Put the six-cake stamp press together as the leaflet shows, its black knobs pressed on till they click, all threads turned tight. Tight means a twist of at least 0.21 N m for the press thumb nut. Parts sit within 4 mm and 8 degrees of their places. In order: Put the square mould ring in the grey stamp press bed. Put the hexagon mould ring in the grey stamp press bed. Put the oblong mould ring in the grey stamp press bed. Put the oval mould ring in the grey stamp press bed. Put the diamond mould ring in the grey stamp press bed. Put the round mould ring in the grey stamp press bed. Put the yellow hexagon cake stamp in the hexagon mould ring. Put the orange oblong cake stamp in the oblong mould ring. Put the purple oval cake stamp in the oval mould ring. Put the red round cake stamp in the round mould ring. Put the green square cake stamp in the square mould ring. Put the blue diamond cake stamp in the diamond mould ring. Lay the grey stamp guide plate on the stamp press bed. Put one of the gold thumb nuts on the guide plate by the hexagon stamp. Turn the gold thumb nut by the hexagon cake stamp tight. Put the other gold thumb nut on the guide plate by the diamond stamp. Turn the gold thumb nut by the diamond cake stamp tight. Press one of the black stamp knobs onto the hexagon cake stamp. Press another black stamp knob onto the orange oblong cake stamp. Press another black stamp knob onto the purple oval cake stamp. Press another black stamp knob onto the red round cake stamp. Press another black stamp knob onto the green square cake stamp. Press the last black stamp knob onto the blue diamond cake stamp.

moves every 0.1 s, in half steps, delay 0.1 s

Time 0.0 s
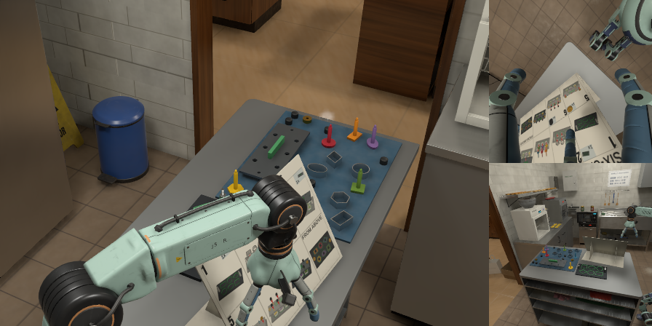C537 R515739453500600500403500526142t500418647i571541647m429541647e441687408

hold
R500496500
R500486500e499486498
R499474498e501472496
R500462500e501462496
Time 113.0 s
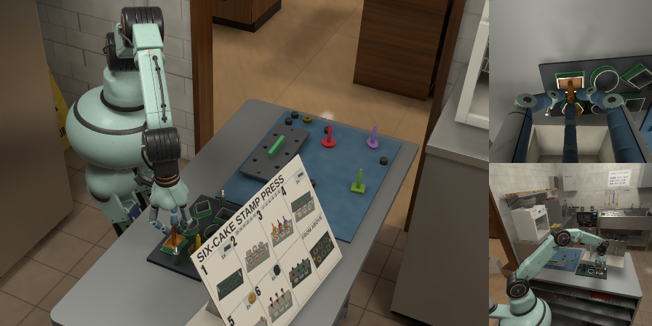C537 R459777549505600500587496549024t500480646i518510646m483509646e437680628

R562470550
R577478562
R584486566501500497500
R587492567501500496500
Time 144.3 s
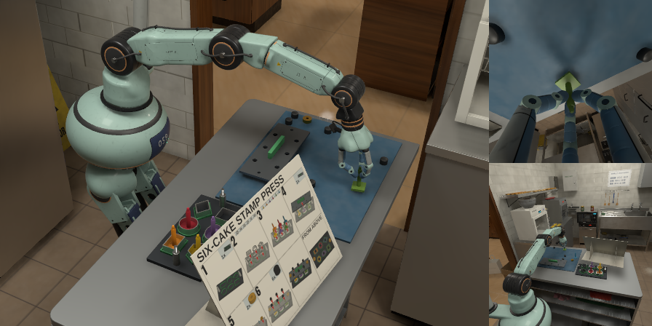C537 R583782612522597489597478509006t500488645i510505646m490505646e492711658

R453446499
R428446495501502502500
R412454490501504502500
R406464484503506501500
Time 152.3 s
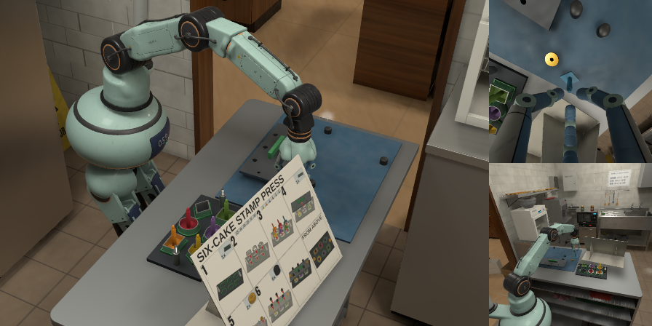C537 R536774587500600500590500457024t500480647i517510646m483510646e474692645

hold
hold
R499514503
R497528503500502500500
R497536503
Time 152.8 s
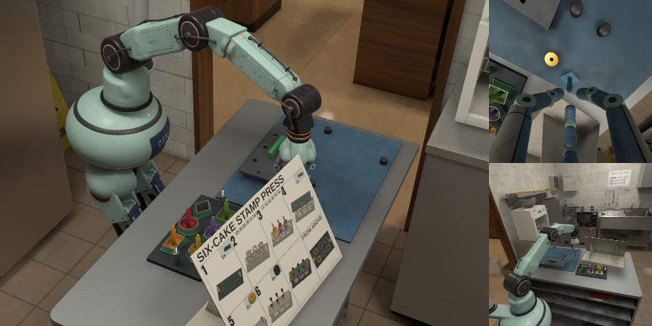C537 R536776587500600500590500457024t500480647i517510646m483510646e474692645

R498536501
R498534501
R500526500
R500516500
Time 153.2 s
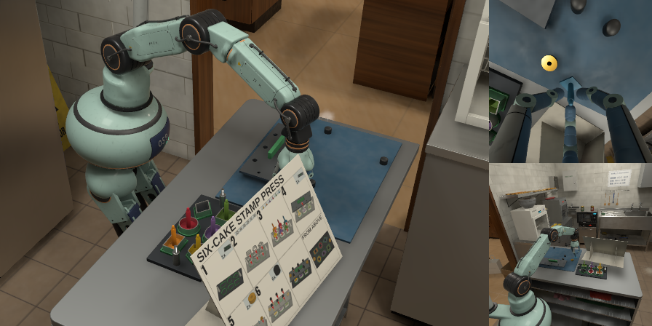C537 R535784587500600500590500456024t500480647i517510646m483510646e475694644

hold
hold
hold
Rt500505500i497498501m503498501
hold
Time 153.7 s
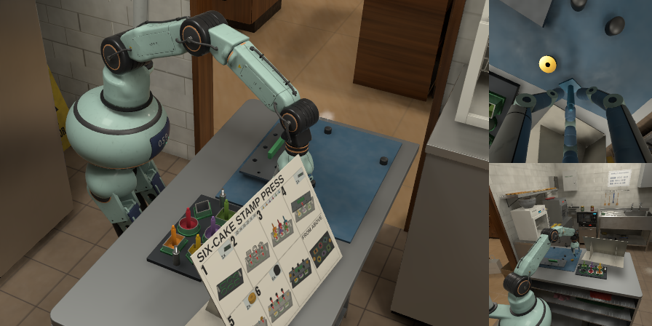C537 R535785587500600500590500456024t500480647i517510646m483510646e475694644

Rt500505500i496498500m504498500
Rt500505500i495497500m505497500
Rt500505500i495497500m505497500
Rt500505500i495497500m505498500
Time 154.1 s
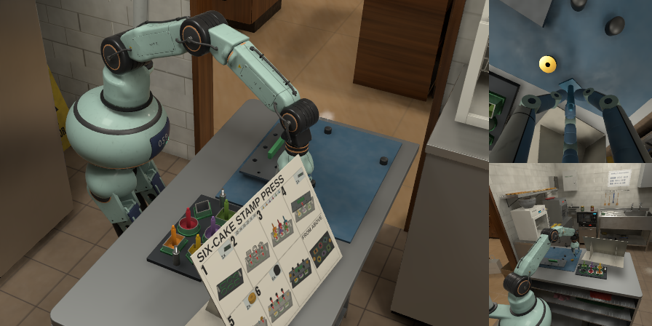C537 R535785587500600500590500456012t500487647i513507647m487507647e475694644

Ri495497500
Rt500503498i495497497m505497497
Rt500508495i489494493m511493493
Rt500513492i483491488m517490488
Ri483491489
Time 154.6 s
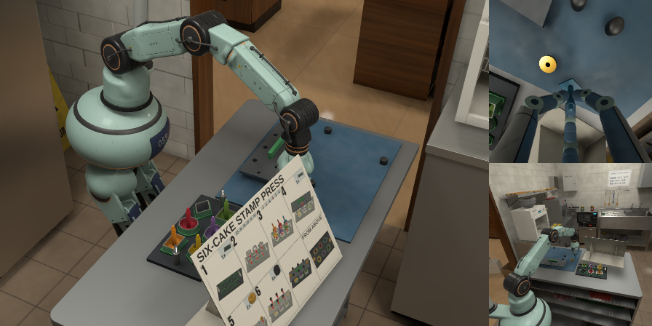C537 R535785587500600500590500456007t500489646i510505647m489506647e475694644

hold
Rm516491490
hold
hold
R500480500
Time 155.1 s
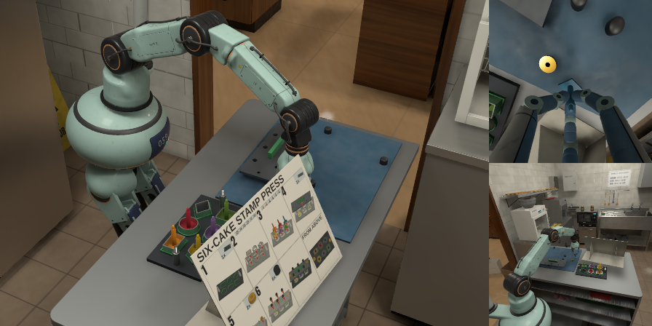C537 R535785587500600500590500456006t500490646i510505647m490506646e475694644

R496460501
R484442508
R471438514500496500500
R457444521500486500500
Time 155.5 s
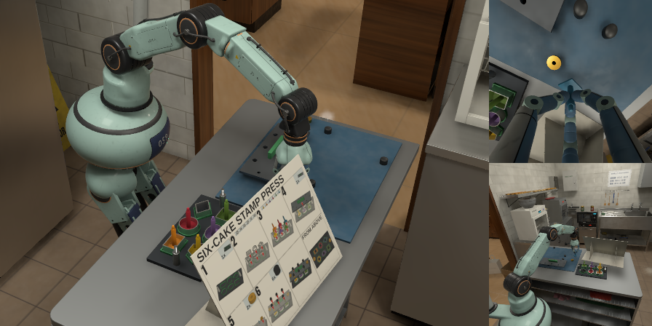C537 R532774589500600500590500457006t500490646i510505647m490506646e471686647

R447458523500476500500
R446470521501468502500
R448476516503464501500
R448480514503464501500
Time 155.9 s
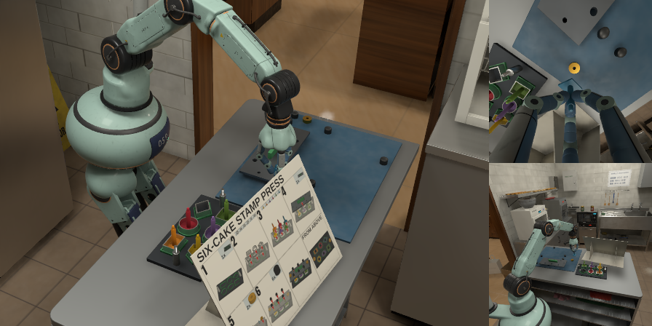C537 R520766593501600500598499479006t500490646i510505647m490506646e463674652

R449482511500466500500
R448484508500466500500
R445484506501464502500
R446486502501464502500
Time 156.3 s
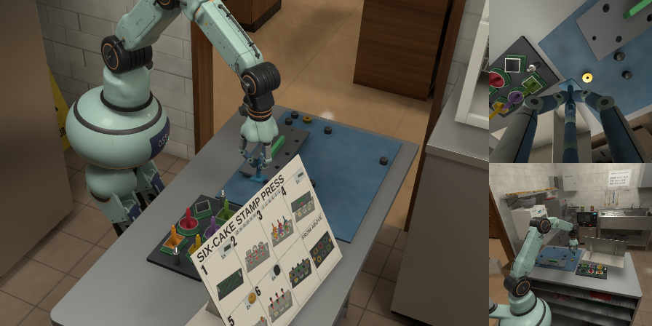C537 R509763595501600500600499506006t500490646i510505647m490506646e455666656

R446486498500464500500
R445488494502464499500
R444492490503464501500
R446494485501464502500
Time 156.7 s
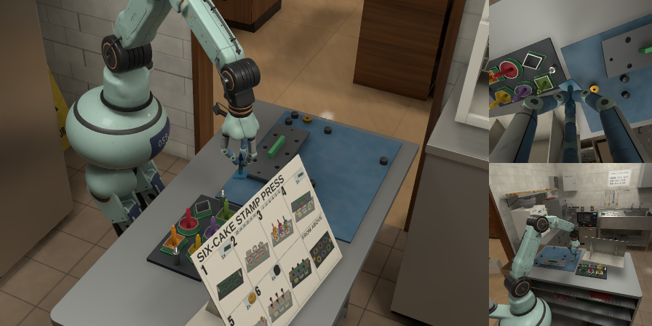C537 R496760594501600501595498533006t500490646i510505647m490506646e449662657

R448496480500464500500
R449502475500464500500
R452508472501466502500
R452518470501466502500
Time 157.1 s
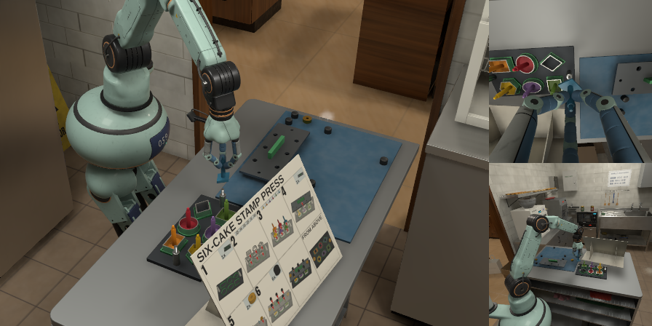C537 R485761588501600502582498557006t500490646i510505647m490506646e445661655

R453530470501468502500
R457542475500478500500
R464550483498490501500
R478542493498496501500
